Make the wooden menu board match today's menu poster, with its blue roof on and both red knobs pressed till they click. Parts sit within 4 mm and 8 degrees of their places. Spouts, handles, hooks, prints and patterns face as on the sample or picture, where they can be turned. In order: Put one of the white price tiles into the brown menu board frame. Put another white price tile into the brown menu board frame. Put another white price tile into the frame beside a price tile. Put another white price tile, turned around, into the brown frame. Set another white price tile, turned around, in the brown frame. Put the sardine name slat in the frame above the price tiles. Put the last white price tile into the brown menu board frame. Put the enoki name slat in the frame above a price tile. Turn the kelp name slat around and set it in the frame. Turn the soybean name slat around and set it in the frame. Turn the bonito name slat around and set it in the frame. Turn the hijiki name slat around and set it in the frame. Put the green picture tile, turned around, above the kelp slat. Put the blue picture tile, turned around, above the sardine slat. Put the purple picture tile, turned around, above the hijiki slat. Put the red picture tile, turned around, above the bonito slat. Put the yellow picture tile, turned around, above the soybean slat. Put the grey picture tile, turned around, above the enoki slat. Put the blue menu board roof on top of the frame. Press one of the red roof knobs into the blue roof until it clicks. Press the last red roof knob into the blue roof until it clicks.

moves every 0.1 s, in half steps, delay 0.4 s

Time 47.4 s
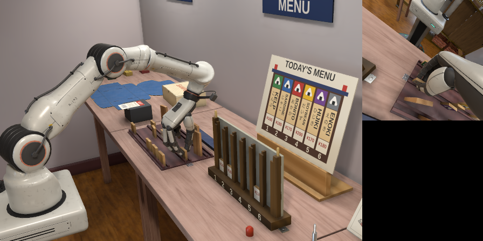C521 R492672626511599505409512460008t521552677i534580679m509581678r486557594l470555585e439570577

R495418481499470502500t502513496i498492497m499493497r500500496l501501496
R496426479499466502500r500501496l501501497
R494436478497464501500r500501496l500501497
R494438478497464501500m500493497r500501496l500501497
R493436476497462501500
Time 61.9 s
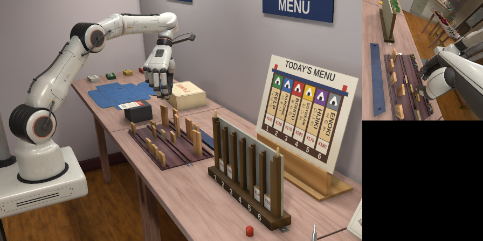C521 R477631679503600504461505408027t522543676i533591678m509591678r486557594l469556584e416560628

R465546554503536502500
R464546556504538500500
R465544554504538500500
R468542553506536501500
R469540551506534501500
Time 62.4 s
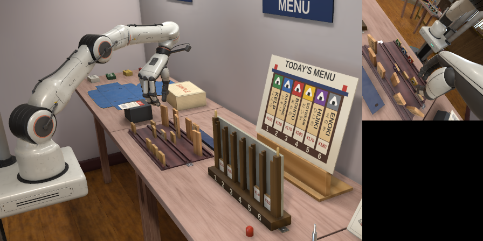C521 R468643693505600504432506427027t522543676i533591678m509591678r486557594l469556584e419572636

R475532541504528500500
R482522529504520500500
R489510515
R497500505505502503500
R500498500m500499500
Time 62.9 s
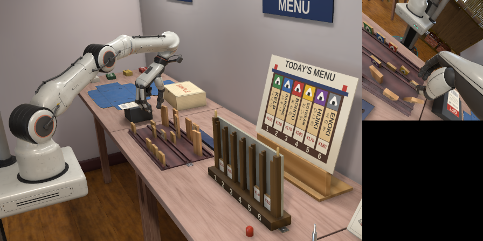C521 R459655707508600502412508454027t522543676i533591678m509591678r486557594l469556584e421582642

hold
R497502496t500501501i500499501m500497500
R496514486t500501500i500501500m500499499
R497530477t500507498i500497499m499496498r500501498l501500498
R497540477t500502500i500499500m500499500r500501500l501500500
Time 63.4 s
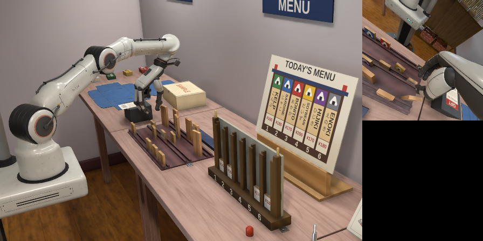C521 R458658710507600503409508460027t522543676i533591678m509591678r486557594l469556584e421584643

R498542483502498501500t500505499i500496500m500497500r500500498l501500499
R497540489t501509498i500495499m500496499r500500496l500500497
R498534495t500499501i500499500m500499501r500500501l500500501
R499520497t499499502i500497501m500497501
R499508497t499499502m500497501
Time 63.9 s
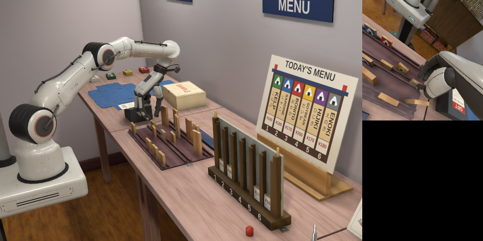C521 R457665707507600503409508460021t522547676i533590678m509587677r486557593l470556584e420580641

Rt500504500i500495500m500495500
Rt500506500i500494500m500495500
Rt500505500i500494500m500495500
Rt500501499i500499499m500499499
Rt500507497i499498498m500497498r500500498l500500499
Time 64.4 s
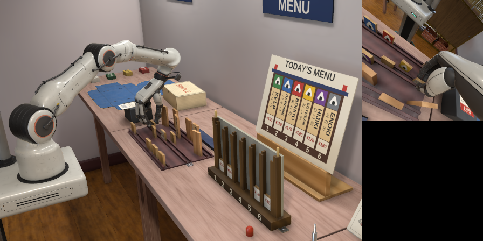C521 R457672706507600503409507459012t521550677i533584678m509582678r486557594l470556584e421581642

Rt501513495i499496498m499495497r500500496l500500496
Rt502516495i499493498m499493497r500500496l501501496
R500496496r500500496l501501496
Rr500500496l501501497
Rr500500496l501501497
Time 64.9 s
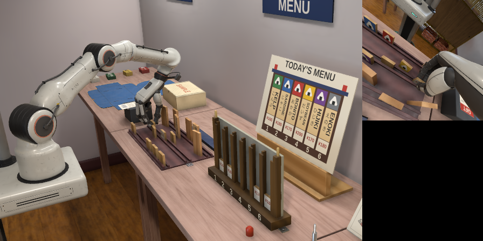C521 R457672706507600504409507459006t521553676i533581678m509580678r486557593l470556584e421581641

Rr500501496l500501497
Rr499501496l500501497
R499486497
R500466496r499501496l500501497
R507448483501492498500
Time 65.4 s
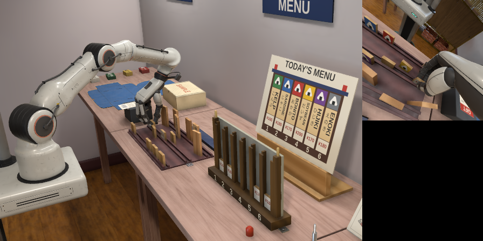C521 R457672706507600504409507459005t521554676i534580678m509580678r486557586l470558577e421581641

R515442460500480500500
R521448441499470502500t501513496r500502499l500500499
R525458431499464502500
R526466430497462501500
R526470430496464500500
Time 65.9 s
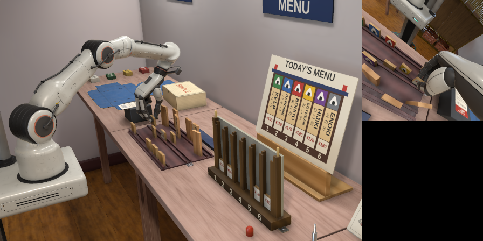C521 R459664704507600505411508455005t521554676i534580678m509580678r486559581l469559573e420577640

R527470428496464500500
R527468428496462500500
R524468429496462500500
R526468430496464500500
R527468428495462502500
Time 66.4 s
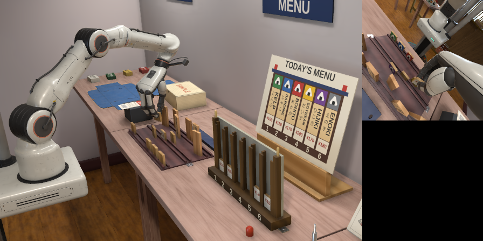C521 R466654686504600507431508428005t521554676i534580678m509580678r486560580l469559572e418565632

R527468428495462502500
R526470430497462501500
R526468430498464499500
R527468428497462498500
R526468430496462500500
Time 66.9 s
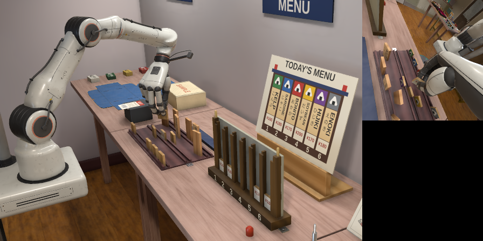C521 R473645668501600507460507408005t521554676i534580678m509580678r486560580l469559572e414554623

R527468431496462500500
R527468431497464498500
R527468428497464498500
R526468430497462498500
R526466430497462498500
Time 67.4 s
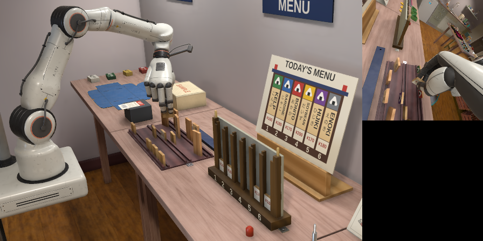C521 R480637650499600506494506400005t521554676i534580678m509580678r486560580l469559572e407543611

R526468430498462499500
R526470430498464499500
R527470431497464498500
R529472431497462496500
R529474431499462497500
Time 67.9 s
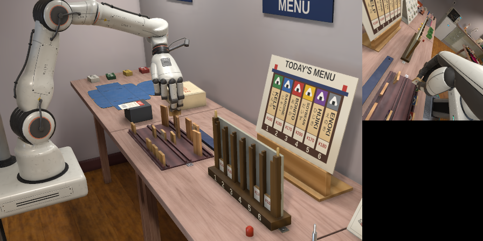C521 R488628631498600504529504404005t521554676i534580678m509580678r486560580l469559572e398535598

R529478431499464497500
R532480431497464496500
R533482433497464496500
R534484434499462497500
R535486433499462497500
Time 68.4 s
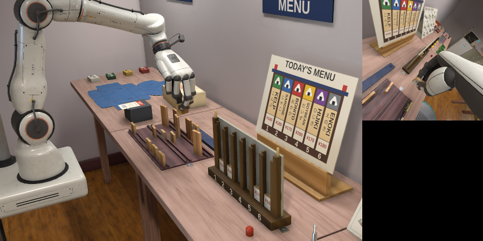C521 R496621613497600502561503420005t521554676i534580678m509580678r486560580l469559572e387530586

R538488432500464496500
R537492434500464496500t502513496i498492497m500492496r500501499
R539494435500464496500
R540496433500464496500
R542498432500464496500
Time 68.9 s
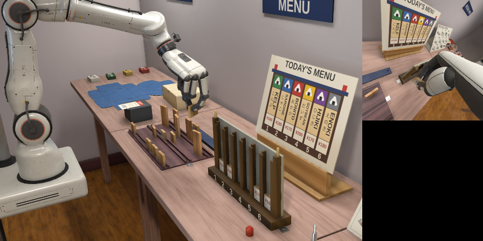C521 R506617594497600500584502446005t521554676i534580678m509580678r486560580l469559572e380529579

R544498433500462496500
R544500433500464496500
R542500434500466496500
R543500435500466496500
R543500435500466496500
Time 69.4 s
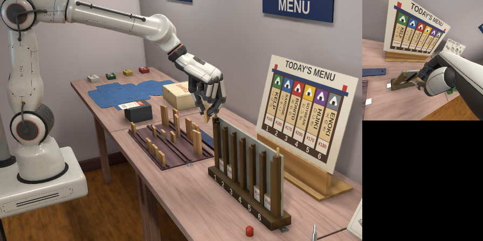C521 R517616577499600499598501479005t521554676i533580678m509580678r486561579l469559572e382529577

R543502435502464497500
R545502436502464497500
R549504438502464497500
R549508445502468497500
R543510460502476497500
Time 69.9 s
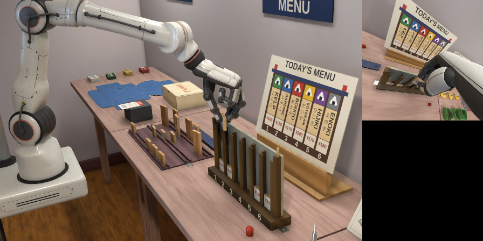C521 R528616559500600498599500512005t521554676i533580678m509580678r486561579l469559572e394531572

R532508476499486497500
R515504490499494497500
hold
hold
hold
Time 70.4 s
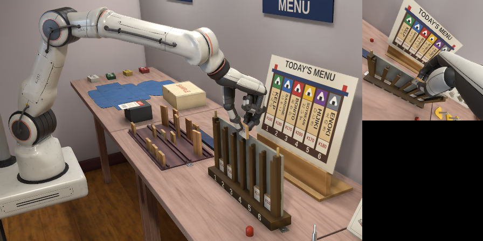C521 R541618545502600500592498540005t521554676i533580678m509580678r486561579l469559572e414540562

hold
R498496503
R497496505
hold
hold
hold
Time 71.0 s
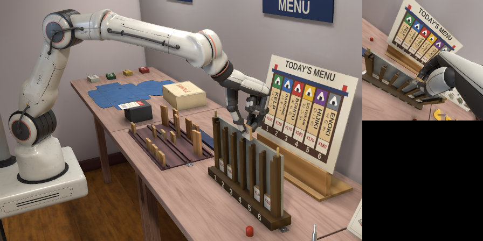C521 R542619544503600500591497542005t521554676i533580678m509580678r486561579l469559572e416542561

R500500500498498503500
R503502502495498504500
R503506504498498503500
R501508503
R498512499500500500500
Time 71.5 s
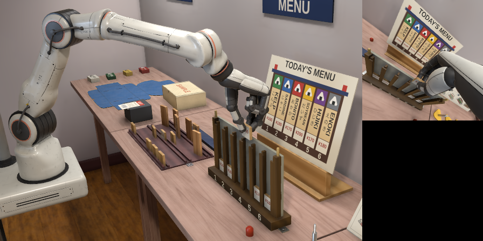C521 R542619545503600500591498542005t521554676i533580678m509580678r486561579l469559572e416541561

R497514501
R497512501
R497508501
R497504501
hold
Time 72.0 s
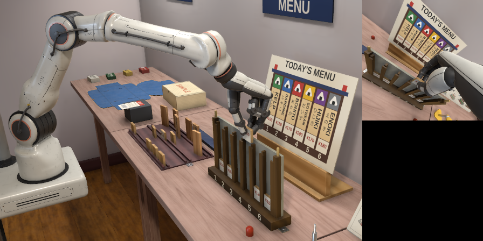C521 R543622545500600498590501543005t521554676i533580678m509580678r486561579l469559572e418543561

hold
R497500501t501507498i499497499m499496498
Rt500501500i500500501m500499500
Rt500499500i500501500m500501500
Rt500499500i500502500m500502500
Rt500499500i500503500m500502500
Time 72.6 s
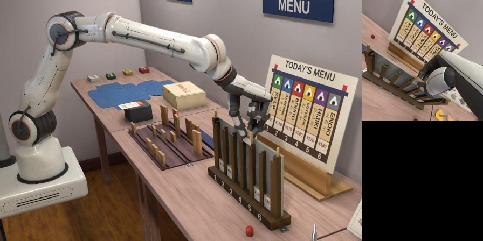C521 R543624545500600498590500543005t521553676i533580678m509580678r486561579l469559572e418543561

Rt500498500i500504500m500503500
Rt501491499i501511500m500510499r500498505l501498504
Rt500492500i501513501m500511500
Ri501508500m500507500r500496506l501498508
R497498501i500501500m500501500r500498507
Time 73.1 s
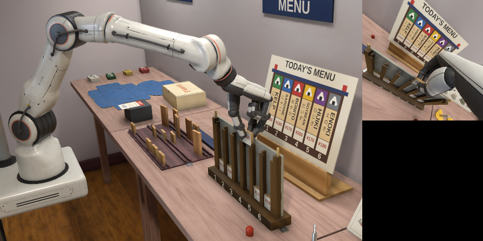C521 R543624545500600498590500543010t521551677i533581678m509582678r486561579l469559572e418543561

R497496501i500498500m500499500r500499506l500500504
R496480503r500501505l500500502
R493462508500502500500r500500503l501499503
R481458533i500499500m500499500r500500503l501500502
R468468565500502500500l501500502
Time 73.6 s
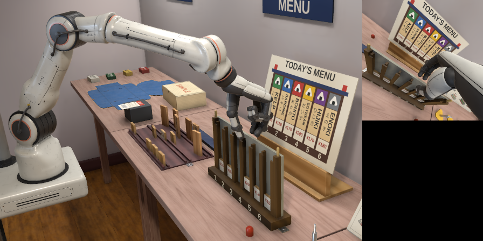C521 R543624545500600498590501543029t521542677i534592678m509592677r486557589l469556581e418543561

R460478588500504500500l500500501
R456486592
R455492594500502500500
R455494594500502500500
R455498594502504501500
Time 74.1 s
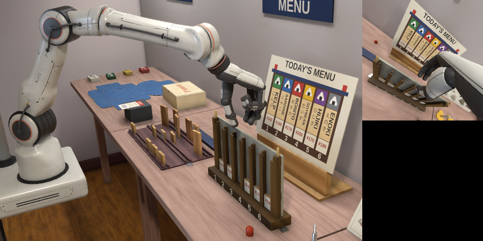C521 R538616557500600499591500540027t521542677i534590678m509591677r486557594l470556584e410538566

R456500592
R457504593500502500500
R457506593500504500500
R456508590
R456510592502502501500
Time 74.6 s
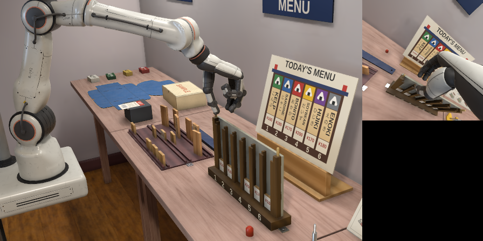C521 R527615580501600499593500538027t521542677i534590678m509591677r486557594l469556584e398532573

R456514590502502501500
R456516590502502501500
R456518590502504501500
R457520588502504501500
R459522589
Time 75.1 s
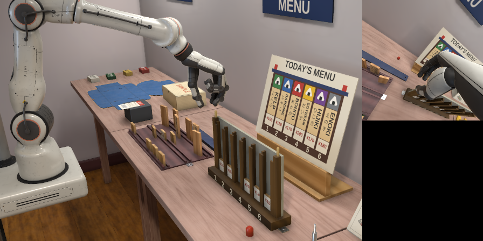C521 R516618606501600498594500535027t521542677i534590678m509591677r486557594l469556584e387530578

R459524589502502501500
R458528587502504501500
R457530588503504499500
R458530587503504499500
R458534587
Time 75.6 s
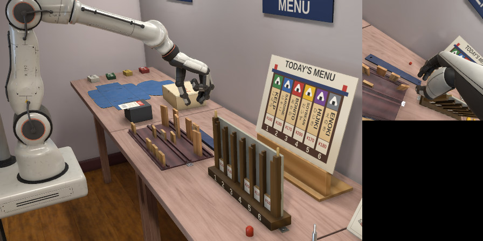C521 R505623631501600499595500532027t521542677i534590678m509591677r486557594l469556584e382529580

R459536585502502501500
R460536583502504501500
R462536580
R464538576503502499500
R469532563503502499500
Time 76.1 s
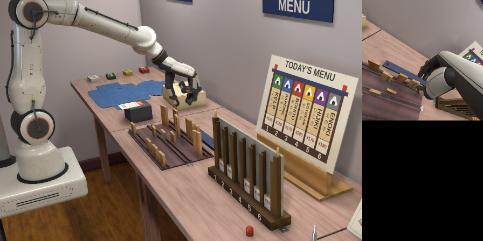C521 R494632655501600499596499529027t521542677i534590678m509591677r486557594l469556584e384530585

R477522545
R488510521502502501500
hold
R499498497
hold
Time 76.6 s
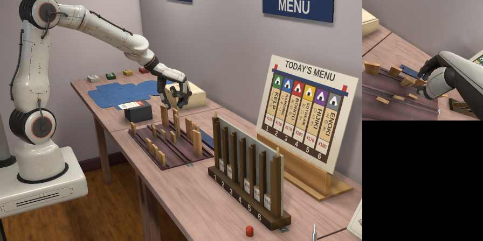C521 R484642677501600499596499526027t521542677i534590678m509591677r486557594l469556584e390532595

hold
hold
hold
R501498494
hold
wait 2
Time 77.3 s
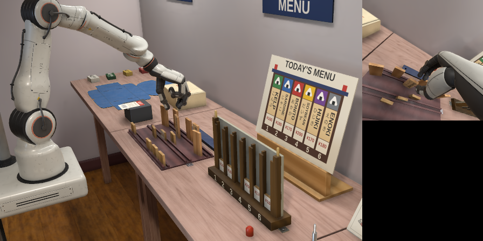C521 R484643678501600500597499526027t521542677i534590678m509591677r486557594l469556584e390532596

R504512505t500503500i500498500m500498500
R511526513t501504499m500499500r500500499
R512536516500498500500t500502500m500499500r499500500
R511536513501498498500t500504499i500498500m500499500r500500499
R506534506t501508498i499496499m500497499r500501496l501500497
